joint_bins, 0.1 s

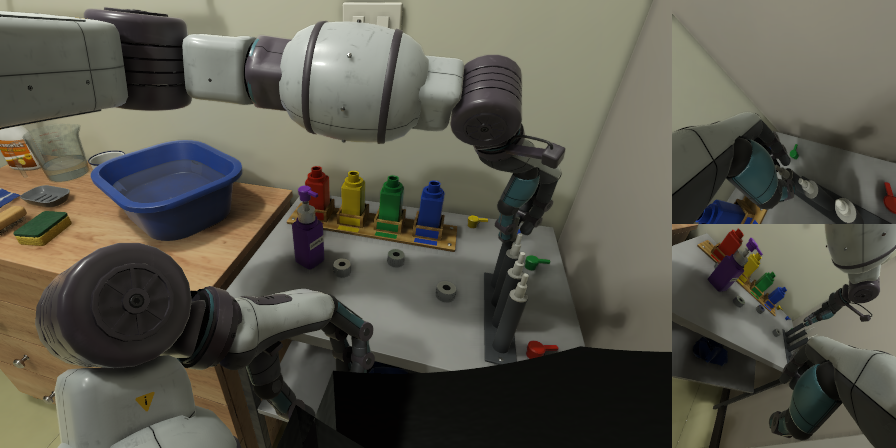R joints 16 -5 -52 138 -67 -115 19, 377 -19 911, 0 -39 -92, 95 -29 12, 50, tips 22 23 154, 30 93 155, 6 93 154. L joints 104 17 -93 92 52 -60 55, 755 -180 941, -1 -1 -100, -87 50 0, 24, tips 22 -36 153, 30 -80 155, 6 -80 154. Torso joints 479. Base. Camera 163 -145 1306, 74 37 -57, 44 -90 -2

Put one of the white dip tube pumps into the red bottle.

128 128 128 128 128 128 128 107 128 128 128 128 128 128 128 128 128 128 128 128 128 128 128 128 33 128 128 128 128 128 128 128 128 128 128 128 128 128
